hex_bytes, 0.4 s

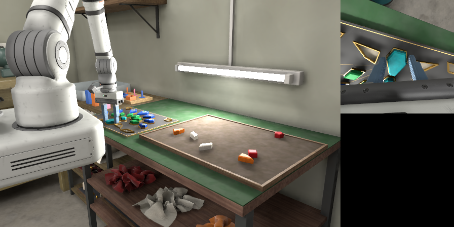R -257 332 1119, 0 100 0, -90 0 43, 45. Base. Camera 355, -1 27 96, 100 3 0

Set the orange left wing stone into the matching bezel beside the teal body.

80E7696C980180287296D800800800
